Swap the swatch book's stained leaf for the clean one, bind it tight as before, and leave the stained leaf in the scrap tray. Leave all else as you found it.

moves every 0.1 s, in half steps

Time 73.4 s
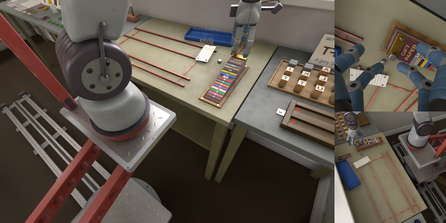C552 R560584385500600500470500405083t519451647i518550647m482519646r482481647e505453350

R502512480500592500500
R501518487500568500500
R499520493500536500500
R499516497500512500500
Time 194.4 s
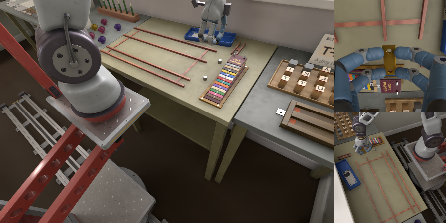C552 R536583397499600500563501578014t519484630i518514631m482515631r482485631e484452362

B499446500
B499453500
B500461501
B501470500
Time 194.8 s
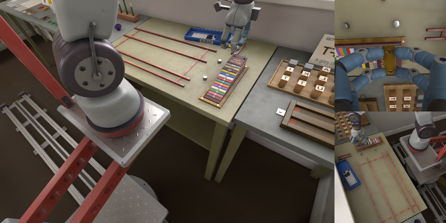C552 R554584383499600500562501578014t519484630i518514631m482515631r482485631e500452350

B500478500
B499487500
hold
hold
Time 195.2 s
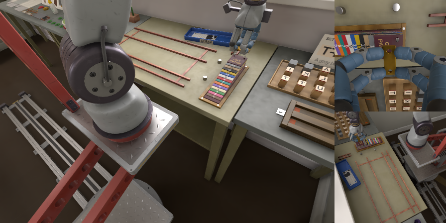C552 R559583379499600500562501578014t519484630i518514631m482515631r482485631e505452346

hold
hold
hold
R501504503
R503508506
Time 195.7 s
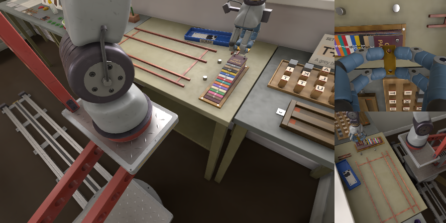C552 R559584379499600499562501578014t519484630i518514631m482515631r482485631e505452346

R506512510
R507516513
R507518513
R505516512
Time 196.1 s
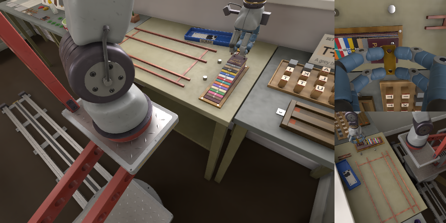C552 R560587382499600499562501578014t519484630i518514631m482515631r482485631e508454349

R503514506
R501514503
R500512500
R500508500
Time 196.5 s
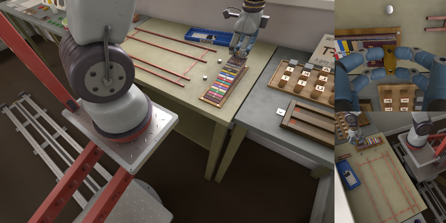C552 R561589383499600499562501578014t519484630i518514631m482515631r482485631e510456350

hold
hold
hold
R500502500499500502500
R500504500
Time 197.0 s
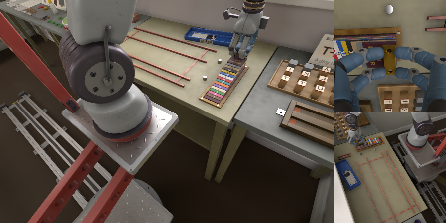C552 R561590383499600499562501578014t519484630i518514631m482515631r482485631e510456350

R500508500
R500508500
R500508500
R500504500
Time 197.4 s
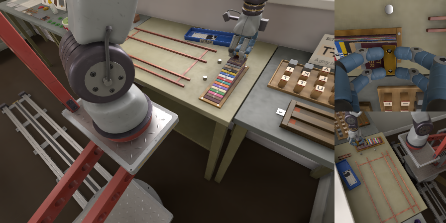C552 R561592383498600499562502578014t519484630i518514631m482515631r482485631e511457351

hold
hold
R500502500
R500504500
R500506500
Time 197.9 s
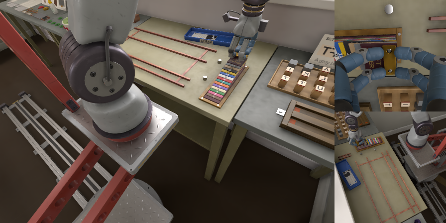C552 R561592383499600499562502578014t519484630i518514631m482515631r482485631e511457351

R500506500
R500508500
Rt500501499i500494496r500506497
hold
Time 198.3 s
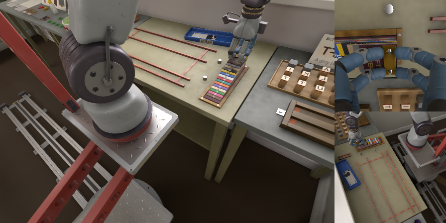C552 R561594383498600499562502578014t519484630i518514631m482515631r482485631e512458352

R500500500
Ri500495497m500495497
hold
Ri500496498m500496498r500505498
Rt500501500i500499500m500499500r500502500
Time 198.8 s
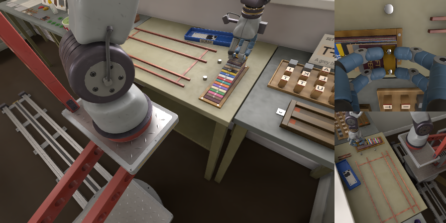C552 R561594383498600499562502578014t519483630i518513630m482514630r482484631e512458352

Rt500499500i500501500m500501500r500499500
hold
Rt500498500i500501500m500501500r500498500
Rt500497500i500505500m500504500r500497500
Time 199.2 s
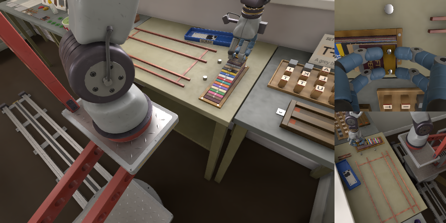C552 R561594383498600499562502578016t519482631i518514631m482515630r482483631e512458352

Rt500496500i500507500m500506500r500495500
hold
Rt500499500
hold
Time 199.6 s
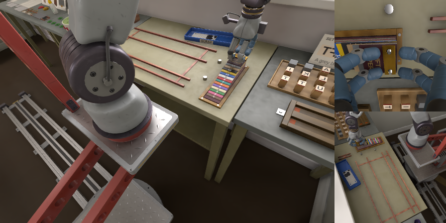C552 R561594383498600499562502578026t519479630i518520631m482520630r482479631e512458352

hold
hold
R500490500t500498500i500503500m500503500r500498499
R498480499501500498500t500494500i500506500m500506500r500494499
R498466499501504498500t500491501i500509500m500509500r500491500
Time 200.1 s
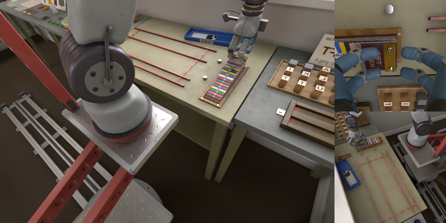C552 R561592383499600499562501578031t519476631i518524631m482523630r482476630e511457351

R498462496501512498500t500490503i500511503m500511503r500489503
R495470493501534498500t500489508i500511508m500512508r500489508
R489484487501558498500t500490510i500511511m500511511r500489511
R485494482500574500500t500491511i500509511m500509511r500491511
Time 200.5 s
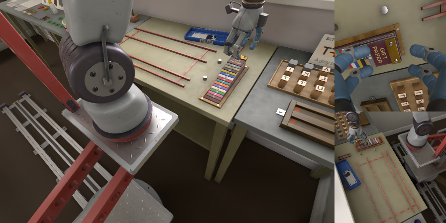C552 R559586381500600500583500556063t519461641i518540641m482540640r482460640e506453348

R484498479500582500500m500505507
R485500478500586500500
R482500478500586500500
R484500479502586501500
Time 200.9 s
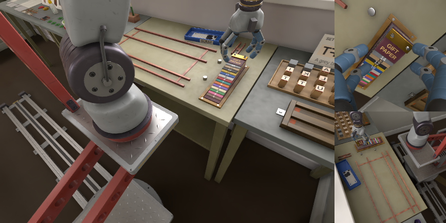C552 R556586377500600500600500506070t519457646i518543645m482543645r482457645e504452345

R484500479502584501500
R486500480500582500500
R485502482500576500500
R489510487500554500500
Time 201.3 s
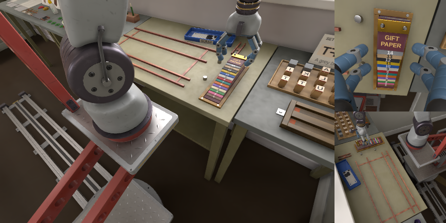C552 R553586373500600500587500450070t519457646i518543646m482543645r482457645e502450343

R493518492499530502500
R499524497
R500524500
R500524500500500500500
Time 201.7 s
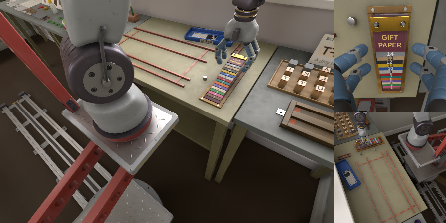C552 R552591372500600500579500439070t519457646i518543646m482543645r482457645e505452344

R500524500
R500520500
R500516500
hold
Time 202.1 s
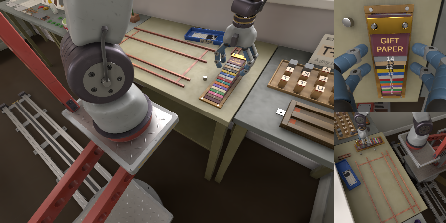C552 R552595372500600500579500439070t519457646i518543646m482543645r482457645e508454346

R500502500
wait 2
Rt500503495i500497495m500496495r500504495
Rt500507491i500493490m500495493r500505493
Rt500507490i500496493m500495493r500504493
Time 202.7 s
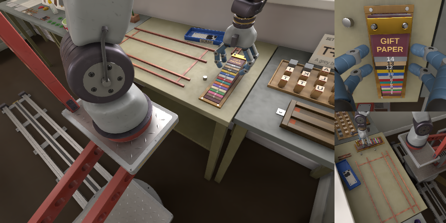C552 R552595372500600500579500439065t519459643i518540643m482540643r482460643e508454346

Rt500503494i500496493m500496493r500504493
Rt500501497i500496494m500496493r500505493
Rm500497495
Rt500501499i500499498r500501498
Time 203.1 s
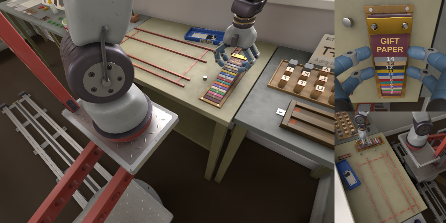C552 R552595372500600500579500439052t519465634i518533632m482533633r482467633e508454346

Rt500502500i500499500m500499500r500501500
Rt500500503i500498500m500498500r500502500
Rt500500501i500501500m500501500r500499500
Rt500501497i500501500m500501500r500499500
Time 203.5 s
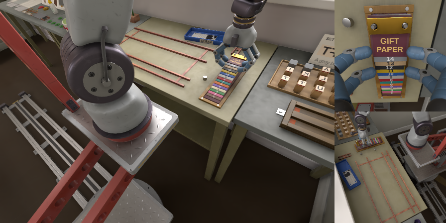C552 R552595372500600500579500439051t519465635i518532632m482533632r482468632e508454346

hold
hold
Rt500497504i500504505m500504505r500496505
Rt500494508i500507509m500507509r500493509
Ri500506508
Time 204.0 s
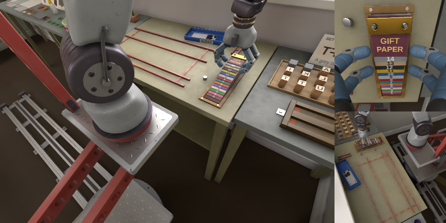C552 R552595372500600500579500439061t519462639i518539639m482539639r482461639e508454346

hold
Rt500500501
hold
hold
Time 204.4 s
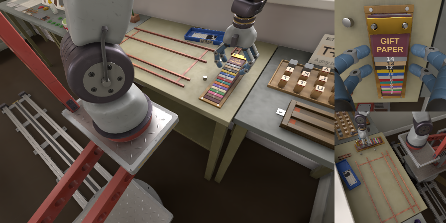C552 R552595372500600500579500439063t519461641i518540641m482540641r482460641e508454346

hold
Rt500499501
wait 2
R500506500
R500512500
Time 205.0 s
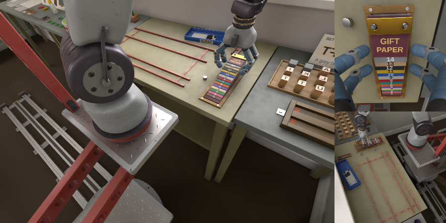C552 R552595372500600500579500439064t519460642i518540641m482540641r482460641e508454346

R500516500
R500514500
hold
hold
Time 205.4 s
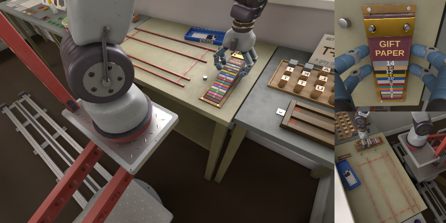C552 R552598372500600500579500439064t519460642i518540641m482540641r482460641e510455347

R500500500
hold
Rt500502498i500498498m500498498r500502498
Rt500505492i500495493m500495493r500505493
Rt500504493i500495493m500495493
Ri500496493m500496493r500504493
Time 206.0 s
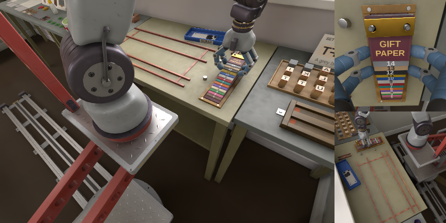C552 R552598372500600500579500439054t519465635i518535636m482535635r482465636e510455347

Rt500501499m500497496
Rt500501499i500500499r500500499
Rt500502497i500500501m500499500r500500501
Rt500500503i500497500m500498500r500503500
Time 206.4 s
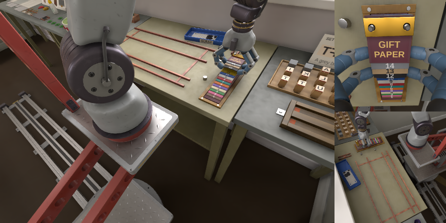C552 R552598372500600500579500439053t519466633i518535633m482533632r482465633e510455347

Rt500498505
Rt500500502i500496497m500496498r500504497
Rm500497498
Rt500501497i500500499m500501500r500500499
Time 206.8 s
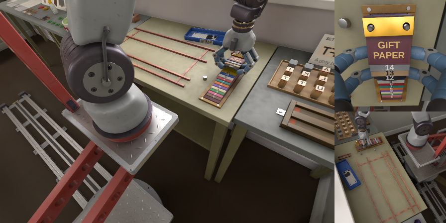C552 R552598372500600500579500439051t519465636i518532631m482531631r482468631e510455347

Rt500502496
Rm500502501
Rt500498502i500503505m500505505r500497505
Rt500493508i500508511m500509511r500492511
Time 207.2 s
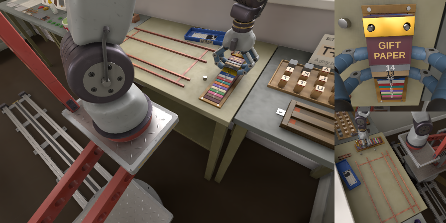C552 R552598372500600500579500439051t519466633i518533632m482533632r482467631e510455347

Rt500493508i500507510m500510511r500492511
Rt500497505i500503505m500503505r500497505
Rt500498502m500498500
Rt500500501
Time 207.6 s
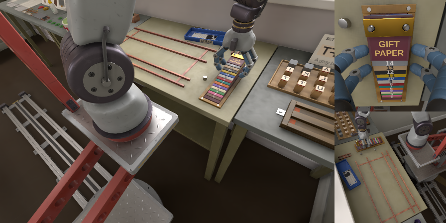C552 R552598372500600500579500439065t519459642i518541642m482542642r482459642e510455347

Rt500500499i500499499r500501499
hold
hold
hold
R500494500
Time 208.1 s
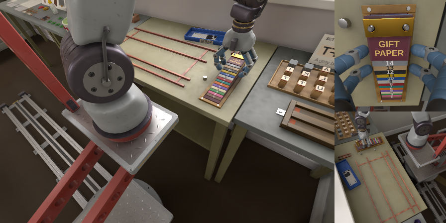C552 R552598372500600500579500439064t519460641i518540641m482540641r482460641e510455347

R500486500
R500472500
R499464502
R497460501499494502500
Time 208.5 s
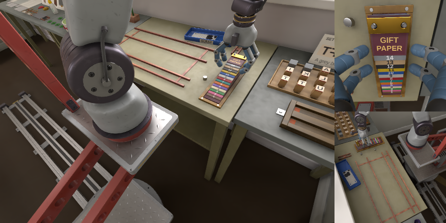C552 R552593372500600500579500439064t519460641i518540641m482540641r482460641e506453345

R494460503499484502500
R479466504500456500500
R461474508500424500500
R449484508500402500500
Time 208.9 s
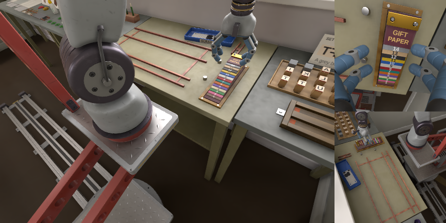C552 R548586373500600499594500465064t519460641i518540641m482540641r482460641e499449343

R444492505500392500500
R442498501502388501500
R443500500502388501500
R442504497500394500500
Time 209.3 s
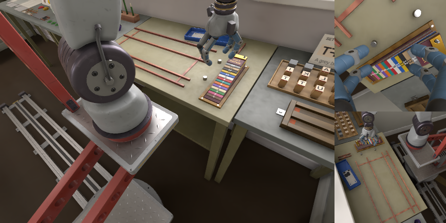C552 R536585373500600500591500542064t519460641i518540641m482540641r482460641e492446341

R442512497500406500500
R446530497500438500500
R456546500500470500500
R474550501
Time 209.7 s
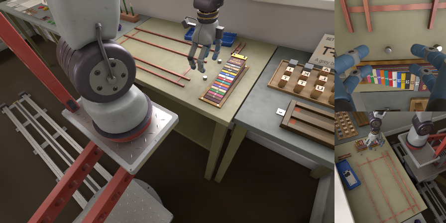C552 R526589373500600500562500578064t519460641i518540641m482540641r482460641e490446344

R489544499
R498526499
hold
hold
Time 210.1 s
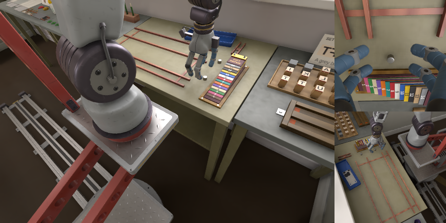C552 R524597373500600500561500579064t519460641i518540641m482540641r482460641e494448348

hold
Rt500499501i500502501m500502501r500498501
Rt500490504i500510504m500510504r500490504
Rt500478506i500521506m500521506r500479506
Rt500472504i500528504m500523504r500472504
Rt500482502i500522501m500522501r500477501
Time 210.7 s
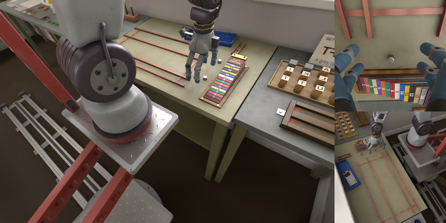C552 R524596373500600500561500579109t519437647i518562647m482560647r482438647e494448348

Rt500492500i500512499
Rt500494499
Rt500496499
Ri500501500
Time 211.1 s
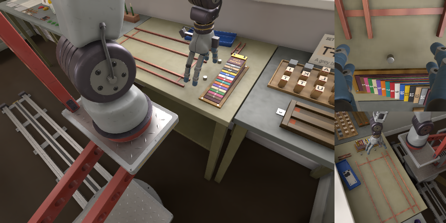C552 R524596373500600500561500579126t519426647i518573646m482574647r482425646e494448348

Rt499499499i500498500m500500499r500499499
Ri500496501m500491503r500509503
Ri500496501m500491503
Rt500501500i500495501m500491503r500509503
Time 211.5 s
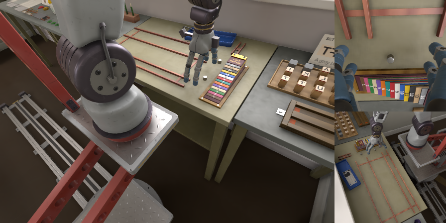C552 R524596373500600500561500579126t518425646i518570647m482568649r482431648e494448348

Rm500491502r500509502
Rt500502500i500496500m500491502r500509502
Rt500502501i500496501m500491502r500509502
Rt500503501i500496501m500490502r500510502
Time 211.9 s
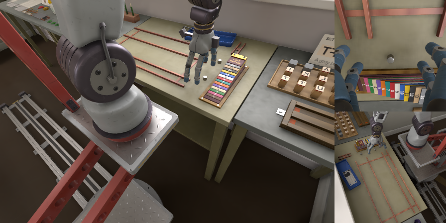C552 R524596373500600500561500579122t518427646i518565648m482557651r482442651e494448348

Rt500503500i500496500m500490501r500510501
Rt500502500m500490501r500510501
Rt500503501i500498500m500490501r500510501
Rt500505501i500497500m500490500r500510500
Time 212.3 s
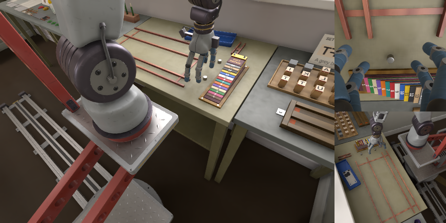C552 R524596373500600500561500579115t518430647i518561648m482545653r482454652e494448348

Ri500497500m500490500r500510500
Rt500503500i500497500m500500499r500499499
Rt500503500i500497500m500492499r500509499
Rt500505500i500497500m500492499r500509499
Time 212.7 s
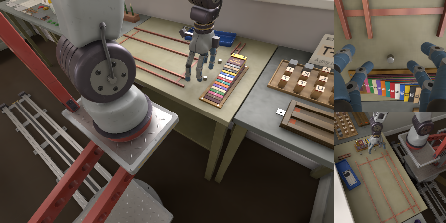C552 R524596373500600500561500579106t518436648i518557648m482538652r482461652e494448348

Rt500506500i500497499m500491499r500509499
Rt500506500i500497500m500494499r500507499
Rt500506500i500497500m500495499r500506499
Rt500507500i500497500m500496499r500505499
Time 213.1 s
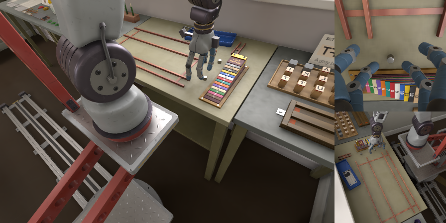C552 R524596373500600500561500579094t518444648i518554648m482528651r482472651e494448348

Rt500506499m500497499
Rt500505499i500498499m500497499r500503499
Ri500498499
Rm500498499r500502499
Ri500499500m500498499r500502499
Rm500498499r500502499
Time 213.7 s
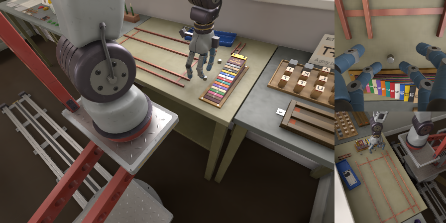C552 R524596373500600500561500579083t518451647i518550647m482523649r482477649e494448348

R500504500m500498499r500502499
R500512500m500498499r500502499
R500520500m500498499r500502499
R500526500m500498499r500502499
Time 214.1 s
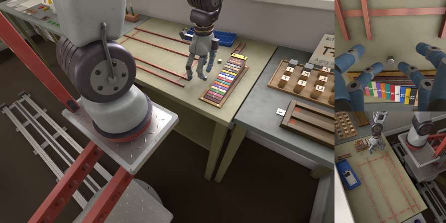C552 R524598373500600500561500579083t518451647i518550647m482521648r482479648e496449349

R500526500r500501499
R498520499m500499499
R500512500
hold
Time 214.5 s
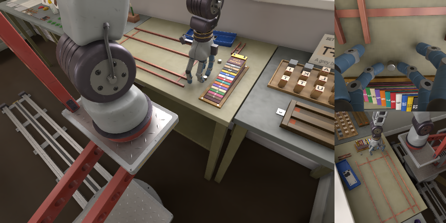C552 R524603373500600500561500579083t518451647i518550647m482519647r482480647e499452352

hold
hold
Rm500492497r500508498
Rr500509497
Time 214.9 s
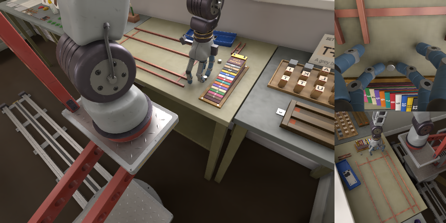C552 R524603373500600500561500579083t518451647i518550647m482515645r482484646e500452352

Rm500492497r500508497
Rm500492497r500508497
Rr500508497
hold
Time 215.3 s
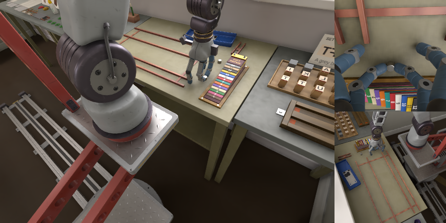C552 R524603373500600500561500579083t518451647i518550647m482513644r482486645e500452352

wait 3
R500490500
R500476500
R500460500
R500450500500498500500
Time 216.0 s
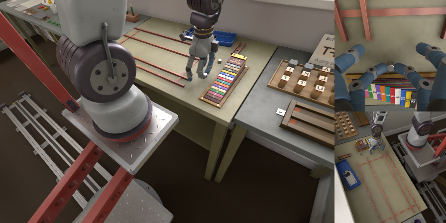C552 R524599373500600500561500579083t518451647i518550647m482513644r482486645e496449349

R500444500
R502446501500492500500
R508450502500474500500
R516456504500450500500
